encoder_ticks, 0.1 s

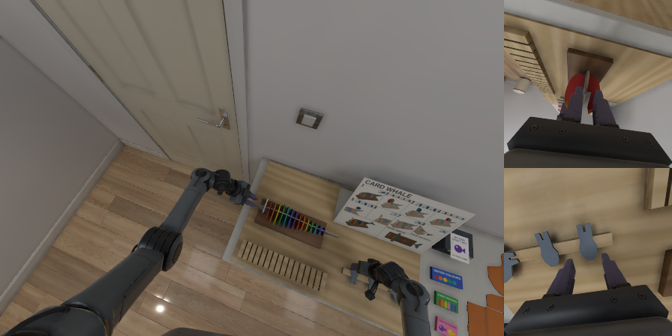R joints -23 22 19 76 -44 -50 40, 211 -473 64, 0 0 -100, 24 97 0, 50. L joints 22 1 -8 44 -71 -44 -33, 430 29 151, -13 -62 -78, 98 -19 -1, 22. Torso joints 771. Base. Camera 218 8 1041, 39 5 -92, 13 -99 0
1789,2298,2263,2909,1543,1479,2509,50,2300,2063,1962,2551,1244,1550,1667,22,771,0,0,2048

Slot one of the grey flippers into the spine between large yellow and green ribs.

1789,2298,2263,2909,1542,1479,2509,50,2332,2065,1948,2484,1251,1567,1613,22,771,0,0,2048
